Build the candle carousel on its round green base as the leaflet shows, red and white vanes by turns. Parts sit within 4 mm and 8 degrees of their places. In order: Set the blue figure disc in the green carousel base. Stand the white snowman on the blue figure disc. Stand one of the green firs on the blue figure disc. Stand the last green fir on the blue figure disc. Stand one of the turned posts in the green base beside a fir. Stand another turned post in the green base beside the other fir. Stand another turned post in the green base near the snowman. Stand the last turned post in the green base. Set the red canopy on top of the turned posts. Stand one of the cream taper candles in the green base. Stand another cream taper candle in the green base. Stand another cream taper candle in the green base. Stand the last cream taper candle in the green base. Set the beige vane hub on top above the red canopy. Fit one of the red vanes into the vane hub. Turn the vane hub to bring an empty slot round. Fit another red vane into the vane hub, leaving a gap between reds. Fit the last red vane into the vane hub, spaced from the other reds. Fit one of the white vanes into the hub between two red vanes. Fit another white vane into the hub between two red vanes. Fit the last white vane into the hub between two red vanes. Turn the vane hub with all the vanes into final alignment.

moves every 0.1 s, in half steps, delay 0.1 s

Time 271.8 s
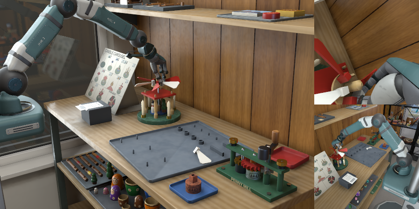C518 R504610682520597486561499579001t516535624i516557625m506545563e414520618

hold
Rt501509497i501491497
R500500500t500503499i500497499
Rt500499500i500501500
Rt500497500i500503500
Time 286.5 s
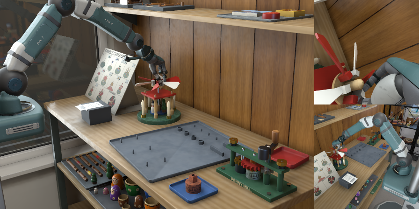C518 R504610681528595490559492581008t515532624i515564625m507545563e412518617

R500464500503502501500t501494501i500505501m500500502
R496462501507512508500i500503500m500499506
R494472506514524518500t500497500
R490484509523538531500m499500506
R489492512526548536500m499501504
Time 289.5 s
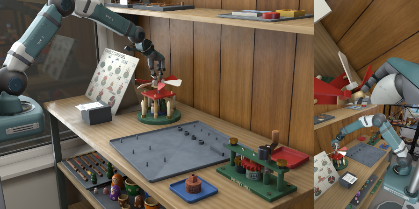C518 R499607686511599490567499574006t516531624i516560626m506544566e411518619

R494502502481462475500
R494502500484464476500
R494502500489472478500
R496502501493482485500
R498500501496492493500
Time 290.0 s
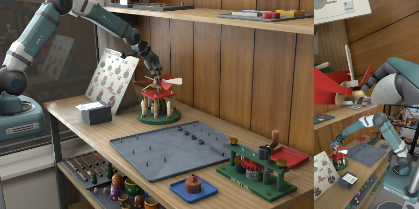C518 R498607686536592484542500591006t516531624i516560626m506544566e409516618

hold
R500500500500500500500
hold
Rt500504499i500496499
Rt500501500i500499500
Rt500499500i500501500
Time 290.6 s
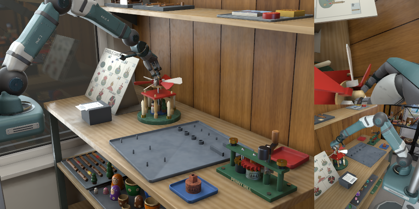C518 R498607686538591484540500592006t516531624i516560626m506544566e409516618

Rt500497500i500503500
Rt500494500i500505500
Rt500494500i499507500m500499503
Rt500496500m500498504
Ri499506500m500499504
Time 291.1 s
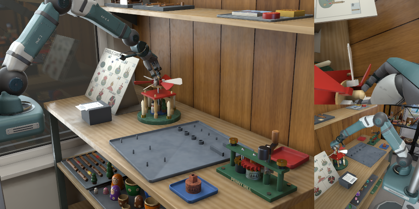C518 R498607686537591484540500592014t515525625i516565626m506543568e409516618

Rt500501500i500501500m500499503
Rm500500502
R500496500m500500502
R500480500t500501500m500500502
R497464499t500495500i500505500m500501502
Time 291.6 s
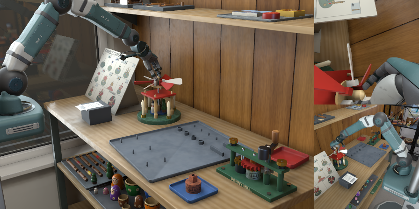C518 R498606686537591484540500592015t515525625i515568626m506542572e408516618

R489450491503502501500t500489500i500511500
R477446480504508505500m500501501
R451452459509516514500m500501501
R425466438511526520500
R411474428514530523500
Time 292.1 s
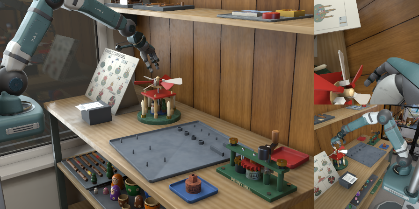C518 R491595680531594485548499588031t515515625i515579626m506544574e398507610

R412478430511530522500
R434484446508524518500
R457490464506516513500
R479496482
R494498494
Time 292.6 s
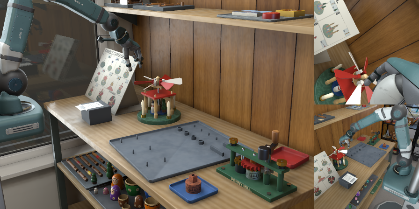C518 R473590666514598489564499577032t515515625i515579626m506544574e385501599

hold
hold
hold
hold
hold
